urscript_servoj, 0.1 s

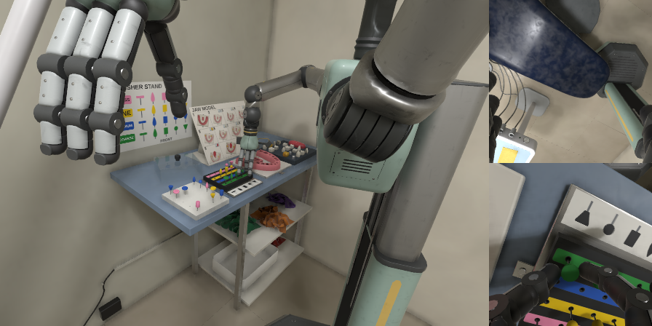R joints 105 75 -121 124 -71 -1 43, 383 -350 62, -2 11 -99, -7 99 11, 16, tips 0 -19 145, 23 83 143, 0 15 147, -23 83 142. L joints 16 147 -3 112 -83 57 -165, 319 459 457, 0 0 -100, 0 -100 0, 126, tips 0 76 145, 23 -74 147, 0 -74 147, -23 -74 147. Torso joints 772. Base. Camera 164 676 520, 21 -90 -39, -97 -25 7
servoj([1.8254, 1.3072, -2.1040, 2.1561, -1.2314, -0.0143, 0.7467]) # right
rq_move(223) # right
set_thumb([0.000, -0.019, 0.145]) # right
set_index([0.023, 0.083, 0.143]) # right
set_middle([0.000, 0.015, 0.147]) # right
set_ring([-0.023, 0.083, 0.142]) # right
servoj([0.2825, 2.5604, -0.0443, 1.9515, -1.4571, 0.9984, -2.8752]) # left
rq_move(0) # left
set_thumb([0.000, 0.076, 0.145]) # left
set_index([0.023, -0.074, 0.147]) # left
set_middle([0.000, -0.074, 0.147]) # left
set_ring([-0.023, -0.074, 0.147]) # left
set_torso([0.772])
set_base([0.000, 0.000, 0.0000])

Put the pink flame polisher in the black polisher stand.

rq_move(199) # right
set_thumb([0.000, -0.024, 0.145]) # right
set_index([0.023, 0.097, 0.133]) # right
set_middle([0.000, 0.022, 0.146]) # right
set_ring([-0.023, 0.095, 0.135]) # right
set_base([0.000, 0.000, 0.0001])
